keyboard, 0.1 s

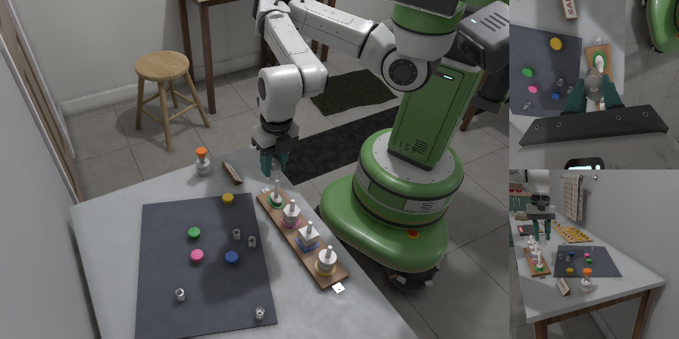R 49 652 674, -1 100 0, 87 1 49, 31. Base. Camera 802, 0 70 71, 100 -1 0

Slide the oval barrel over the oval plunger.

> d2 f4 w1 x6
